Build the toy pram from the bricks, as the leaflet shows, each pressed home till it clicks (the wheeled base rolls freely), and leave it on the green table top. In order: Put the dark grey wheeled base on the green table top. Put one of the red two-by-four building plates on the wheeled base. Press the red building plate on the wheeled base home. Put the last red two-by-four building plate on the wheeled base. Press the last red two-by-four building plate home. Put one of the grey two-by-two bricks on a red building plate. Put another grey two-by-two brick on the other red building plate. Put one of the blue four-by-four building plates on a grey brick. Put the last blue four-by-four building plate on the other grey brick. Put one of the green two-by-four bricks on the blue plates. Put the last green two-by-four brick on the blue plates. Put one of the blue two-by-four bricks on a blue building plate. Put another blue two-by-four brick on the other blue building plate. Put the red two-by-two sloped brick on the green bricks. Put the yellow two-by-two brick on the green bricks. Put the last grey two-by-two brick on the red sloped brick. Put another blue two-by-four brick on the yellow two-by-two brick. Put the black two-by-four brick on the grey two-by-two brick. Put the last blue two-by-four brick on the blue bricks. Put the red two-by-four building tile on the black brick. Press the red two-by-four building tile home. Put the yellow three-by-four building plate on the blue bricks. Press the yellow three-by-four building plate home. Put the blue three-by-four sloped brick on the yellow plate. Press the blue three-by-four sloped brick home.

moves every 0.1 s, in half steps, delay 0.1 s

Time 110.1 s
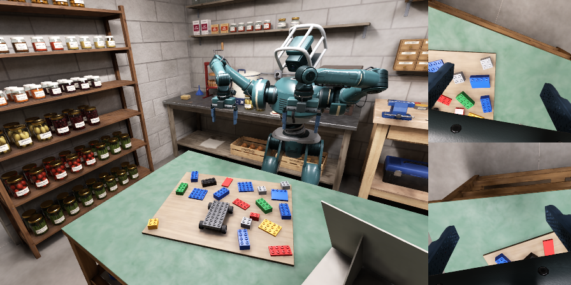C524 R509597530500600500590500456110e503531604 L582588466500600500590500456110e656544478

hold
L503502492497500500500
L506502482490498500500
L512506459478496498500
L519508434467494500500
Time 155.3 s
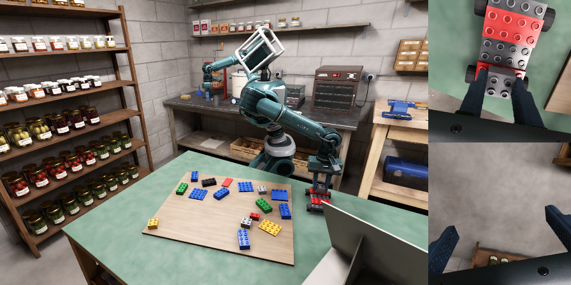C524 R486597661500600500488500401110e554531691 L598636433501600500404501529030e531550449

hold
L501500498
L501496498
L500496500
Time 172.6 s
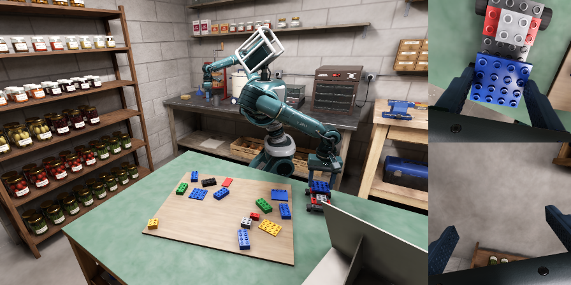C524 R486597662500600500488500401110e554531691 L597634433502600500404502529063e531548450

hold
L500510500
L498502499500500500510
L500500497
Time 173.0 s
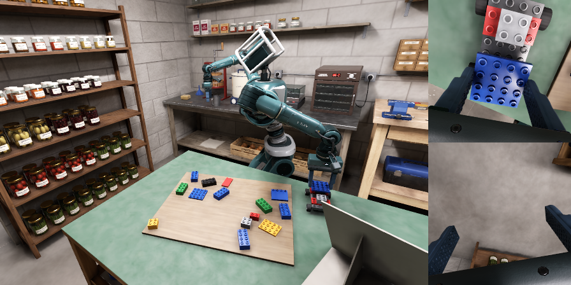C524 R486597661500600500488500401110e554531691 L597634433502600500404501529063e530548450

L501498498
hold
L500496500
L500482500
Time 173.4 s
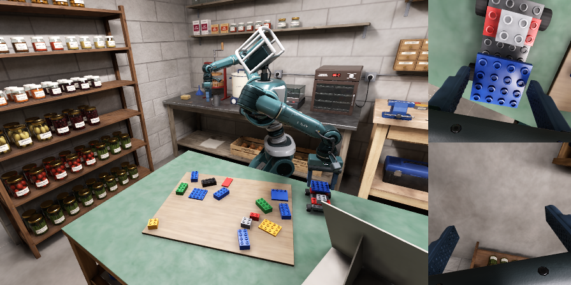C524 R486597661500600500488500401110e554531691 L597634433502600500404502529073e530548450

L494468501
L475466503
L449476506
L414486509
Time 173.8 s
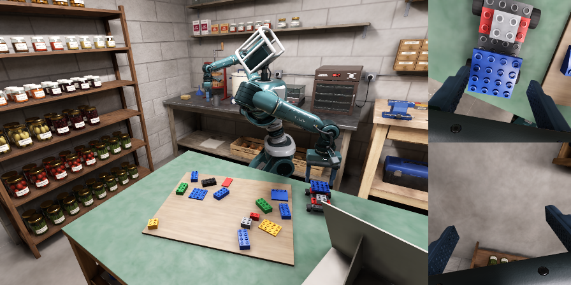C524 R486597661500600500488500401110e554531691 L594628433502600500404502529073e528546452

L387494511
L370500513
L364504515502502501500
L364508515
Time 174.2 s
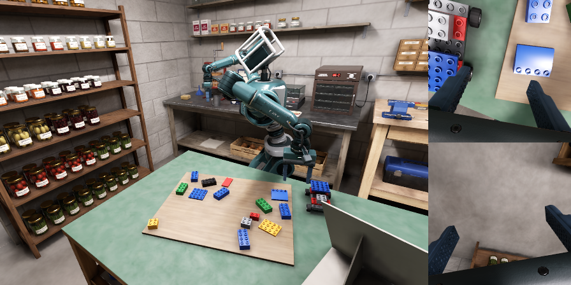C524 R486597661500600500488500401110e554531691 L570628435502600500404502529073e514538465

L364510515
L362514514
L362516514
L362516514
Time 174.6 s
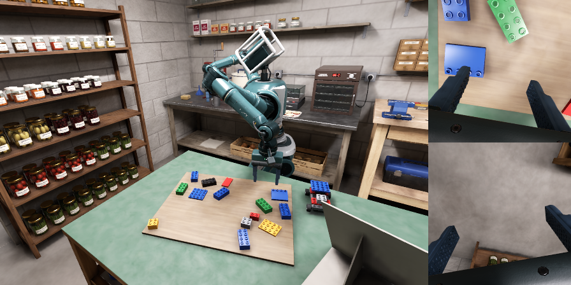C524 R486597661500600500488500401110e554531691 L542630438502600500405502530073e499536483

L362516514502502501500
L362516514
L362516514
L362516514
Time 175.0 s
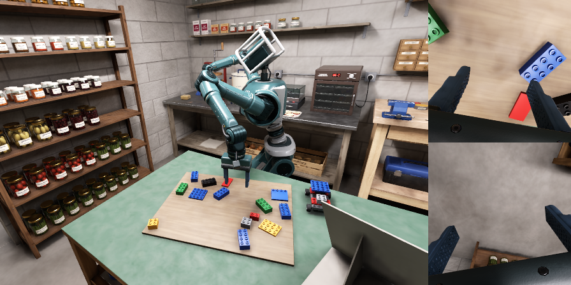C524 R486597661500600500488500401110e554531691 L513634441501600500405501531073e489540499

L365516513
L375516511
L390514510
L420508508
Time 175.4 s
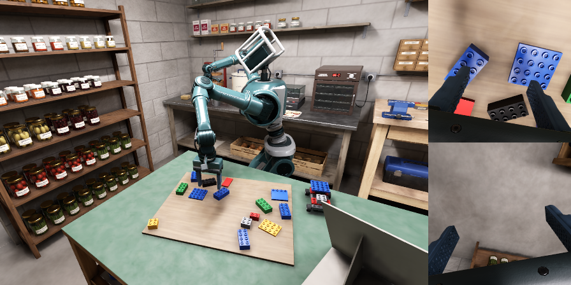C524 R486597661500600500488500401110e554531691 L486637443501600500405501531073e484548510

L451504504
L477502500499502502500
hold
hold
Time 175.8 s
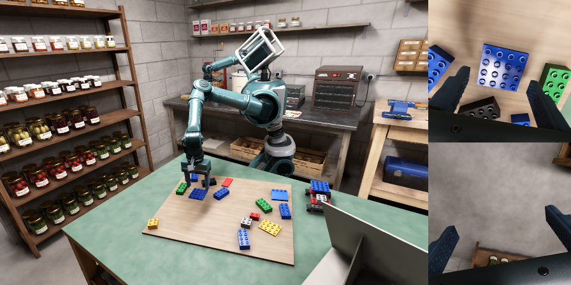C524 R486597661500600500488500401110e554531691 L476638444500600500405500532073e482551512

hold
L498508499500498500500
L496518499
L496530499
L498536499
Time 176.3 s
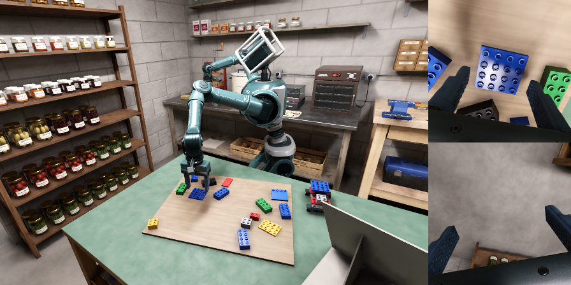C524 R486597661500600500488500401110e554531691 L476641444500600500405500531073e481553512

L500532500
L500522500500500500479
L500510500
hold
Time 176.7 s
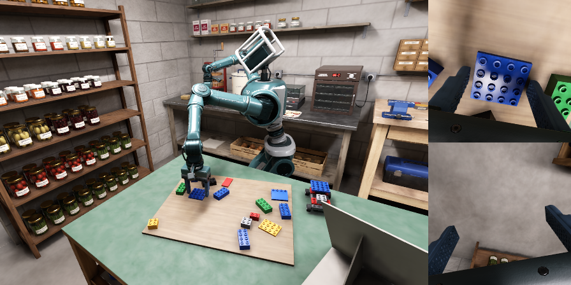C524 R486597661500600500488500401110e554531691 L476647444500600500405500531067e480556510

hold
L500498500500500500490
L500484500500500500490
L502468501
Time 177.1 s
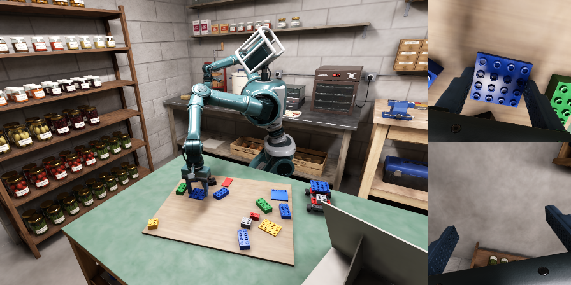C524 R486597661500600500488500401110e554531691 L476646444500600500405500531063e480556510

L510454497
L523452493
L551464487
L578480482
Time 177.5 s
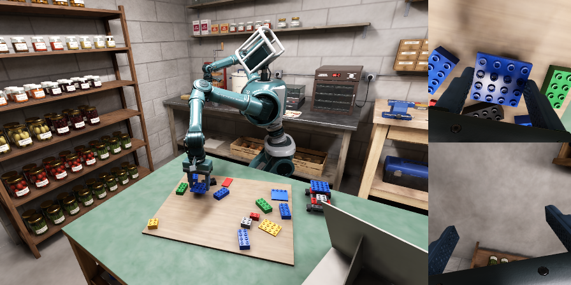C524 R486597661500600500488500401110e554531691 L479637443500600500405500531063e482551512

L604488475
L619488472
L626486469500498500500
L626486469
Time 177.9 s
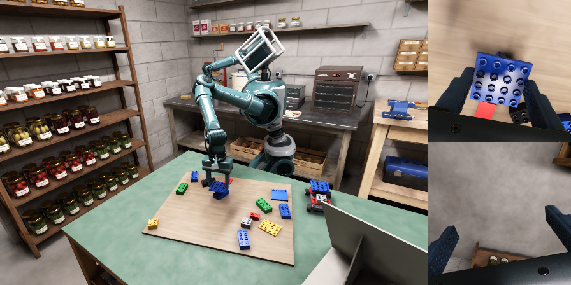C524 R486597661500600500488500401110e554531691 L501634438500600500405500531063e485546505

L626486469
L626488469
L626488469
L626486469
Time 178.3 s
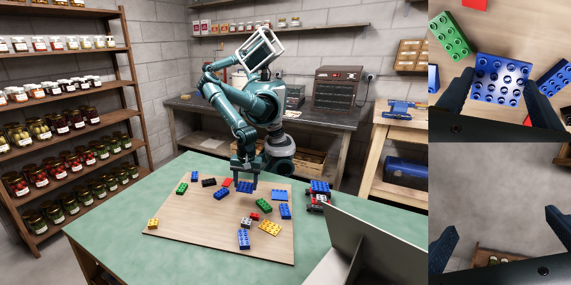C524 R486597661500600500488500401110e554531691 L528631432500600500405500530063e492541490

L628486471
L626488469500498497500
L626490469
L626492469
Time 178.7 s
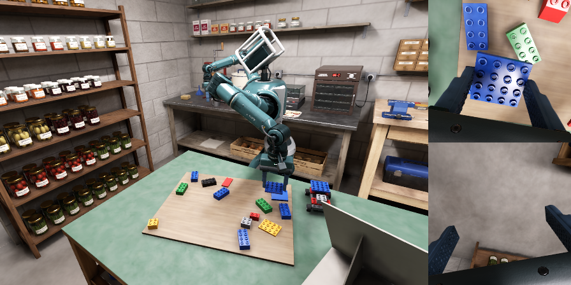C524 R486597661500600500488500401110e554531691 L554629426501600500404501529063e503540474

L626496469
L623498470498500499500
L611500473
L594500477
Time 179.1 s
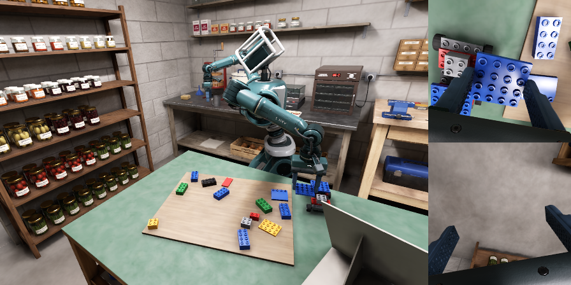C524 R486597661500600500488500401110e554531691 L580627420502600500404502529063e518545458

L566504484
L540510491
L517516495
L504518498
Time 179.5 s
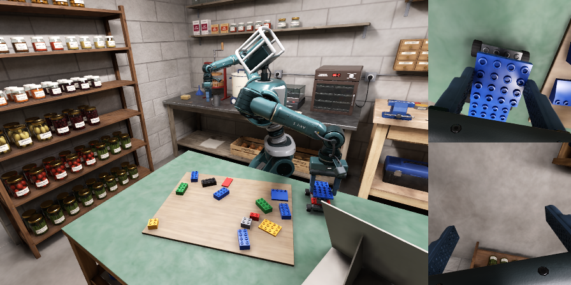C524 R486597661500600500488500401110e554531691 L592629417502600500404502529063e528551450

L500514500
hold
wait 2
L499500502
L500502503
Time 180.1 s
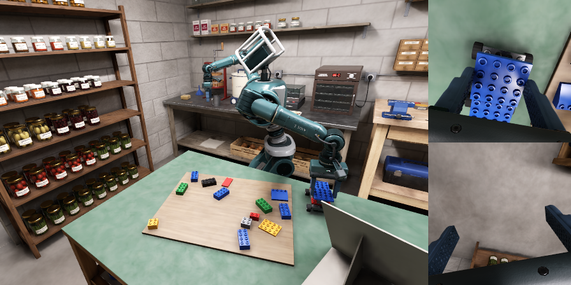C524 R486597661500600500488500401110e554531691 L593631417502600500404502529063e528552449

L500504503
L500506503
L500506503
L500506503
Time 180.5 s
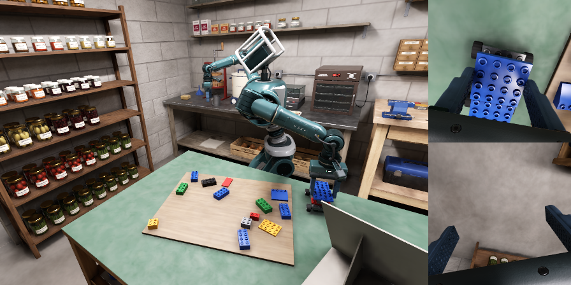C524 R486597661500600500488500401110e554531691 L593632417502600500404502529063e528552449

L498508503
L496508502
hold
hold
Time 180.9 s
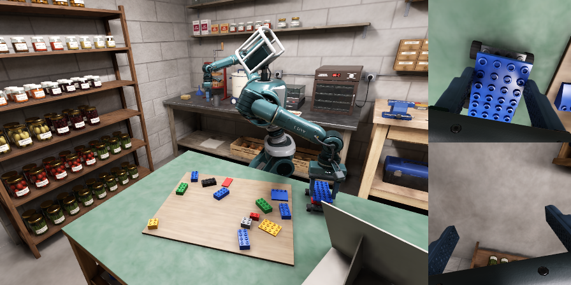C524 R486597661500600500488500401110e554531691 L592633418502600500404502529063e528552449

hold
L499510502502500501500
L499516502
L499520502
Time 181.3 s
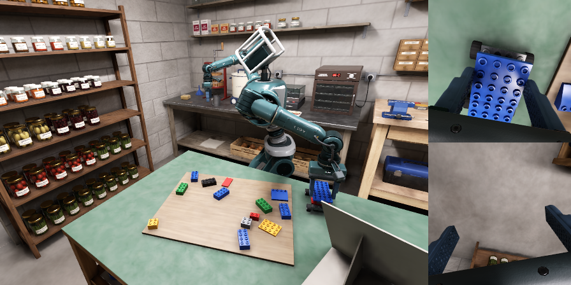C524 R486597661500600500488500401110e554531691 L592633418503600500404502530063e528552449

L499522502
L499520502
hold
hold
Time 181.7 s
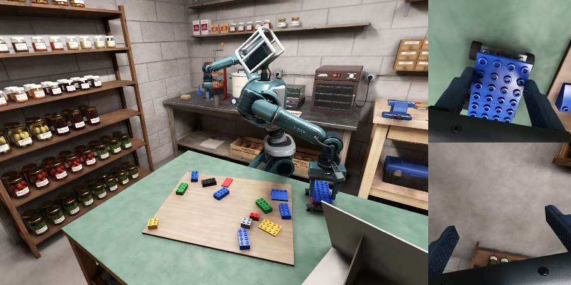C524 R486597662500600500488500401110e554531691 L593634418503600500405502530063e529552449

L498510499
L498502499502498501510
L498500499
L500498500500500500500
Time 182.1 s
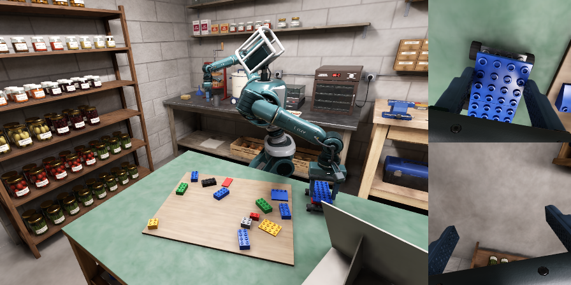C524 R486597661500600500488500401110e554531691 L592634418502600500404502529064e529552449

hold
L500496500
L500486500
L498472499500496500500
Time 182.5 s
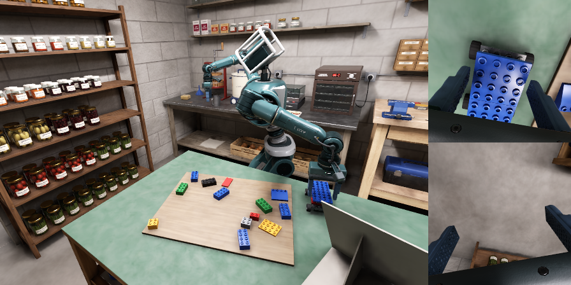C524 R486597661500600500488500401110e554531691 L592634418502600500404502529073e529552449

L490466500500486500500
L479472501501472498500
L462486503501452498500
L448496505501432498500
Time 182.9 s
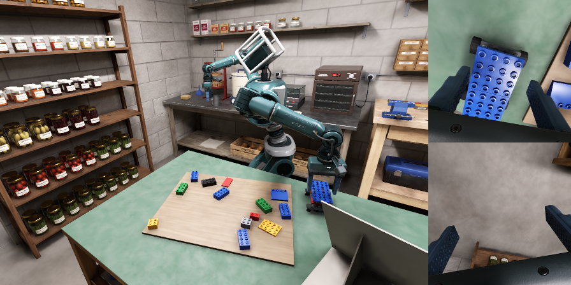C524 R486597661500600500488500401110e554531691 L590628418502600501402502519073e526550451

L438500505500420500500
L432500505500414500500
L431500504501410498500
L431500504501410498500
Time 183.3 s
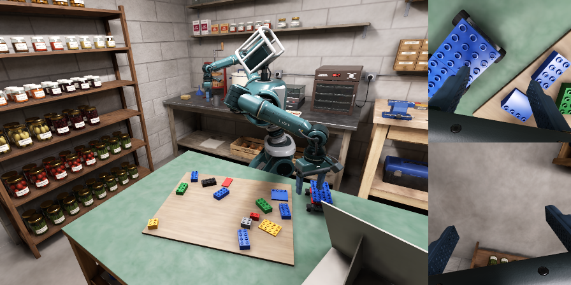C524 R486597661500600500488500401110e554531691 L578627419502600501406502466073e517548456

L431502504500410500500
L431506504500410500500
L431514504500410500500
L431524504500410500500
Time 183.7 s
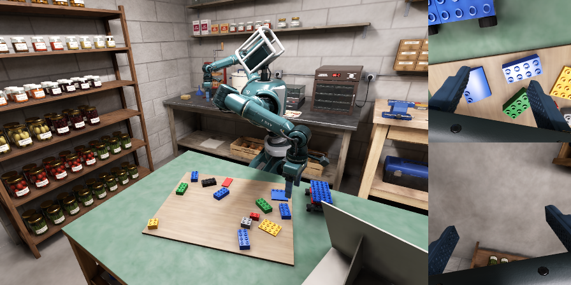C524 R486597661500600500488500401110e554531691 L564628420501600501445502416073e507549463

L433532504500410500500
L433532504500412500500
L439530503500420500500
L448526502500430500500
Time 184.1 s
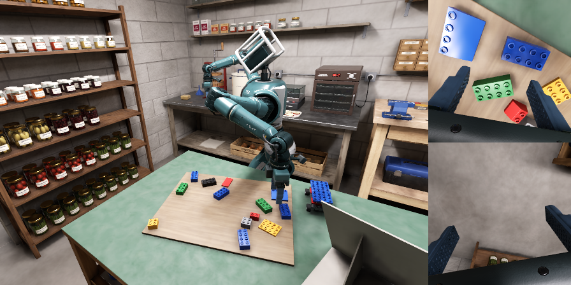C524 R486597661500600500488500401110e554531691 L549634420500600500506500400073e499553470

L463518502500450500500
L476510501500470500500
L489506501500486500500
L496502499
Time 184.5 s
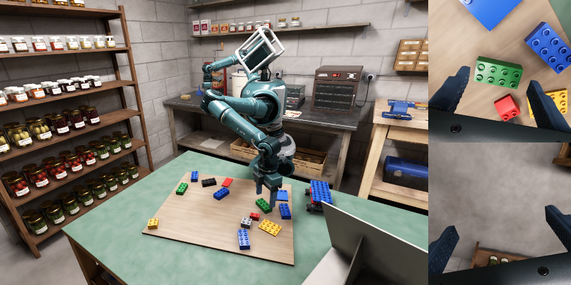C524 R486597661500600500488500401110e554531691 L541638421500600500542500409073e495556473

hold
L500500500500500500500
hold
hold
L500506500500504500500
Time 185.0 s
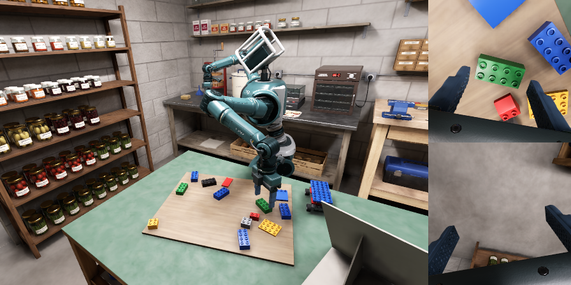C524 R486597661500600500488500401110e554531691 L540638421500600500544500410073e495556474

L502514501500506500500
L502524501
L502530501500502500500
L500526500
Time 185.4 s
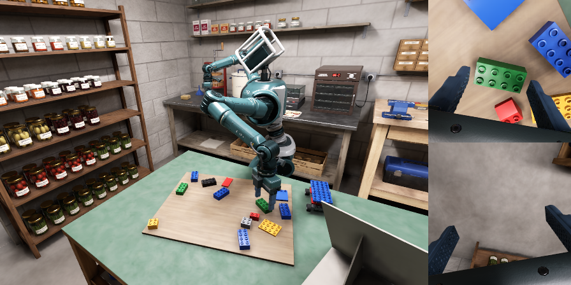C524 R486597661500600500488500401110e554531691 L541642421500600500542500409073e495557473

L501516498500500500479
L500508500
L500502500
hold
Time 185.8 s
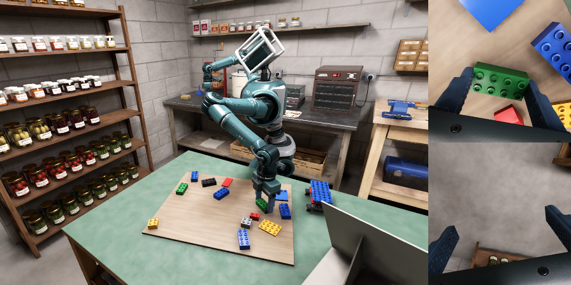C524 R486597661500600500488500401110e554531691 L541645421500600500542500409063e495558472

L500498500500500500490
L500484500500500500490
L502466501
L509452502500504500500
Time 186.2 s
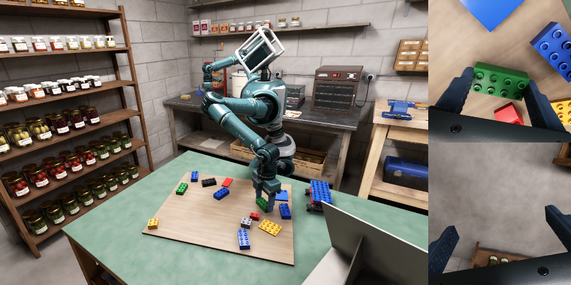C524 R486597661500600500488500401110e554531691 L541643421500600500542500409062e495558472

L523444503500510500500
L549448506500522500500
L577456509500534500500
L601462514500542500500
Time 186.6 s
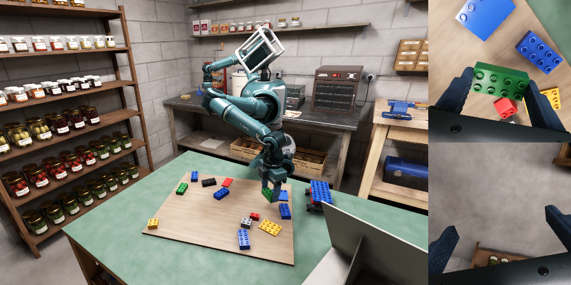C524 R486597661500600500488500401110e554531691 L548632422500600500531500405062e496554473

L616466515498548499500
L623478515498552499500
L620492516498552499500
L607500516500548497500
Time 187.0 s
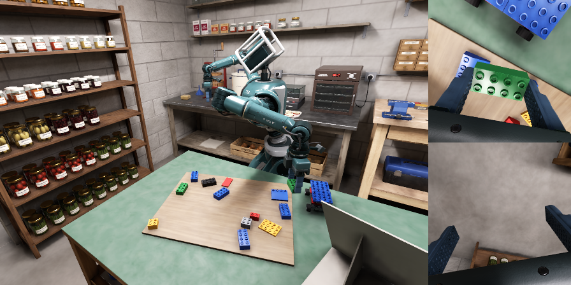C524 R486597661500600500488500401110e554531691 L572626425501600499497500400062e507551463

L588504511500540497500
L559508506498526499500
L535514504500514500500
L513510503
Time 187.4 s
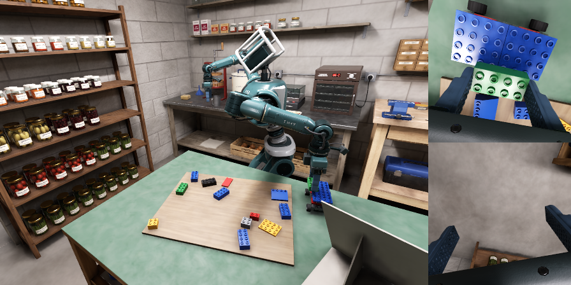C524 R486597661500600500488500401110e554531691 L588627427501600499473500404062e518554453

L504504501
L500500500498502499500
hold
L498500499500500500500
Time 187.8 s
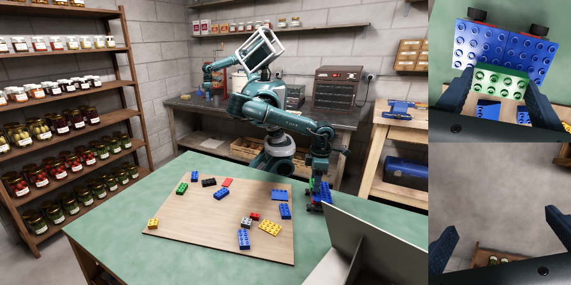C524 R486597661500600500488500401110e554531691 L589628428502600499471500404062e520555452

hold
L500500500
hold
L506500499
L511502499
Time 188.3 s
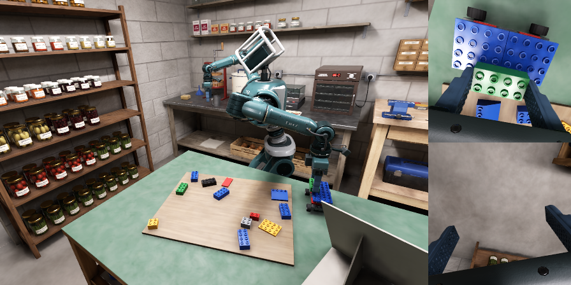C524 R486597661500600500488500401110e554531691 L589628427502600499471500404062e520555452

L511504499
L508506499
L506506499
L503506500
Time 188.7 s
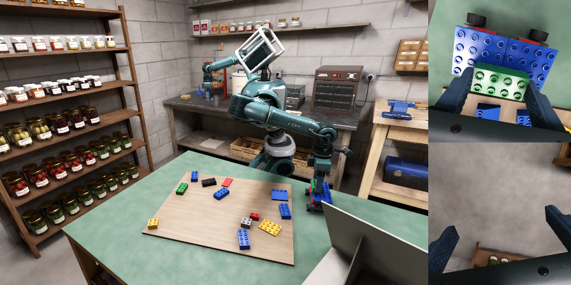C524 R486597661500600500488500401110e554531691 L591629427502600500471500404062e521555451

L503506500
L503508500
hold
hold
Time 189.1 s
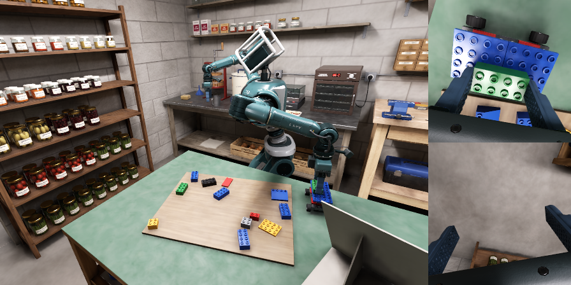C524 R486597661500600500488500401110e554531691 L592630427502600500471500404062e522556451

L501504498
L501504498500500500500
hold
hold
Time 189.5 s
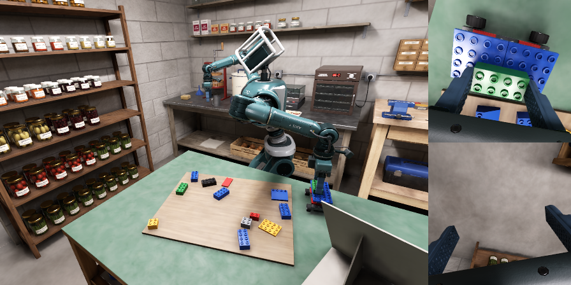C524 R486597661500600500488500401110e554531691 L592630427502600500471500404062e522556451

L500500500500500500500
L500496500
L500494500
hold
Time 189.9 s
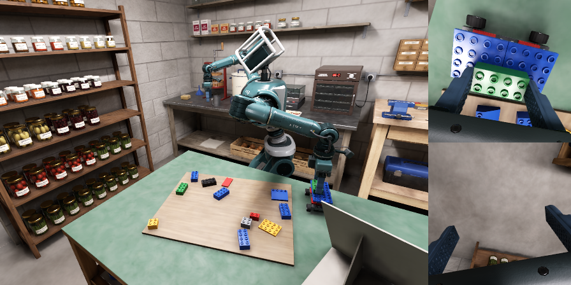C524 R486597661500600500488500401110e554531691 L592629427501600500471501404062e522556451

L500500500
L500504500
L497506500
L496506502
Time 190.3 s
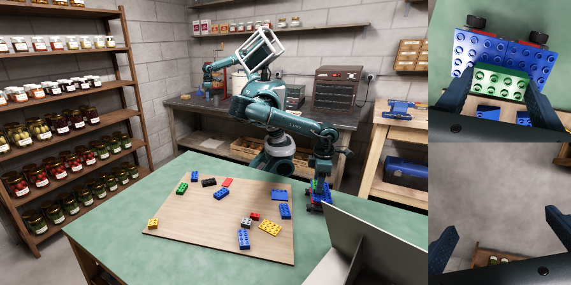C524 R486597661500600500488500401110e554531691 L592630427502600500471501404062e522556451

L497504500
hold
hold
hold
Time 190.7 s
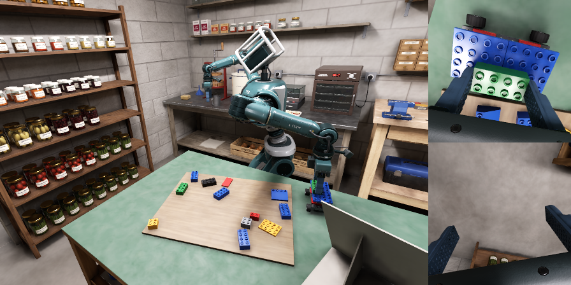C524 R486597661500600500488500401110e554531691 L591630427502600500471501404062e522556451

hold
L499512502502500501500
L500522503
L500530503503500502500
L499536502
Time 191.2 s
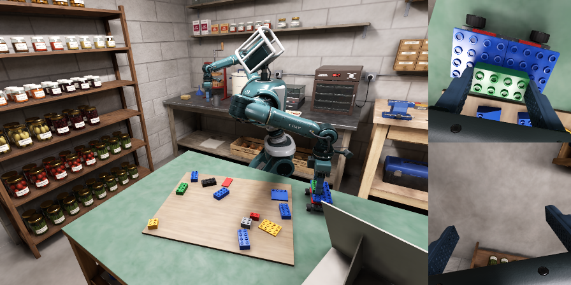C524 R486597662500600500488500401110e554531691 L591631427502600500471501404062e522556451

hold
L497532500
hold
hold
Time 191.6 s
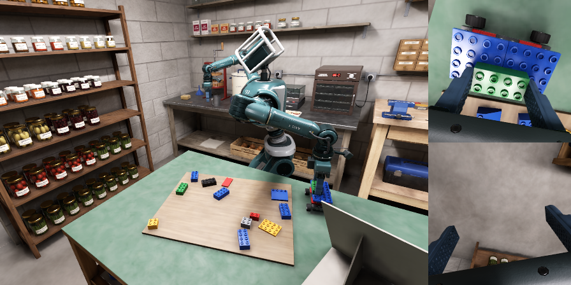C524 R486598662500600499488499401110e554531691 L591631427502600500471501404062e522556450

L499532502
L499530502
L500516500
L500502497500500503511
